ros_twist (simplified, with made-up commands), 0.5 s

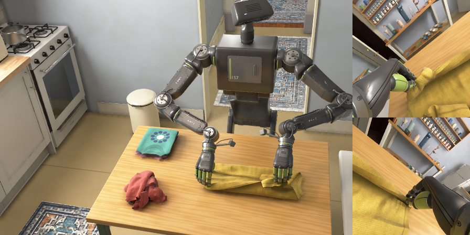R 565 -90 39, 29 -1 -96, 96 0 29, 0, tips 16 40 125, 22 53 126, 3 48 126, -13 47 121, -28 49 109. L 547 211 101, 22 -2 -97, -97 4 -22, 0, tips 14 -41 125, 22 -52 126, 4 -51 126, -13 -47 121, -28 -49 109. Base. Camera 1891 276 1352, -78 -28 -56, -28 95 -9

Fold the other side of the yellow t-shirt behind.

right_twist: {linear: {x: -0.026, y: 0.001, z: -0.005}, angular: {x: 0.00, y: -0.24, z: 0.00}}
right_gripper: {position: 0.000}
right_thumb: {thumb_x: 0.000, thumb_y: 0.000, thumb_z: 0.000}
right_index: {index_x: 0.000, index_y: 0.000, index_z: 0.000}
right_middle: {middle_x: 0.000, middle_y: 0.000, middle_z: 0.000}
right_ring: {ring_x: 0.000, ring_y: 0.000, ring_z: 0.000}
right_little: {little_x: 0.000, little_y: 0.000, little_z: 0.000}
left_twist: {linear: {x: -0.097, y: 0.001, z: -0.025}, angular: {x: -0.10, y: -0.20, z: 0.35}}
left_gripper: {position: 0.000}
left_thumb: {thumb_x: 0.000, thumb_y: 0.000, thumb_z: 0.000}
left_index: {index_x: 0.000, index_y: 0.000, index_z: 0.000}
left_middle: {middle_x: 0.000, middle_y: 0.000, middle_z: 0.000}
left_ring: {ring_x: 0.000, ring_y: 0.000, ring_z: 0.000}
left_little: {little_x: 0.000, little_y: 0.000, little_z: 0.000}
cmd_vel: {linear: {x: 0.000, y: 0.000}, angular: {z: 0.000}}
